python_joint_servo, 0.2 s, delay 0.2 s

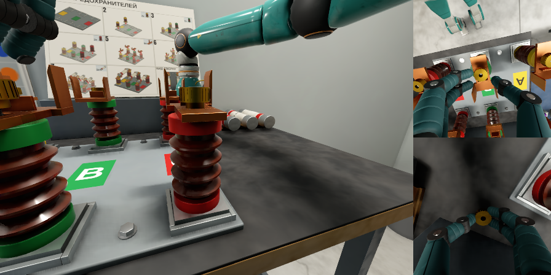R joints 106 52 -76 62 -88 86 104, 647 -227 22, 1 -1 -100, -34 94 -1, 18, tips 0 -18 145, 12 17 146, -12 18 146. L joints 154 55 -101 122 -55 71 152, 349 41 174, -1 1 -100, 42 91 0, 30, tips 0 24 145, 12 -24 146, -12 -23 146. Torso joints 391. Base. Camera 179 -43 141, 85 -44 -29, -46 -89 0
right.servo_j([1.856, 0.913, -1.325, 1.087, -1.534, 1.509, 1.807])
right.gripper.move(0.018)
right.move_thumb(0.000, -0.018, 0.145)
right.move_index(0.012, 0.017, 0.146)
right.move_middle(-0.012, 0.018, 0.146)
left.servo_j([2.696, 0.952, -1.759, 2.122, -0.952, 1.245, 2.661])
left.gripper.move(0.030)
left.move_thumb(0.000, 0.024, 0.145)
left.move_index(0.012, -0.024, 0.146)
left.move_middle(-0.012, -0.023, 0.146)
torso.move(0.391)
base.move(0.000, 0.000, 0.000)

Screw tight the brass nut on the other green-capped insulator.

right.servo_j([1.876, 0.911, -1.319, 1.072, -1.520, 1.537, 1.824])
right.gripper.move(0.003)
right.move_thumb(0.000, -0.009, 0.142)
right.move_index(0.012, 0.009, 0.144)
right.move_middle(-0.012, 0.011, 0.144)
left.servo_j([2.680, 0.945, -1.769, 2.136, -0.975, 1.222, 2.670])
left.gripper.move(0.027)
left.move_thumb(0.000, 0.021, 0.145)
left.move_index(0.012, -0.020, 0.146)
left.move_middle(-0.012, -0.019, 0.146)
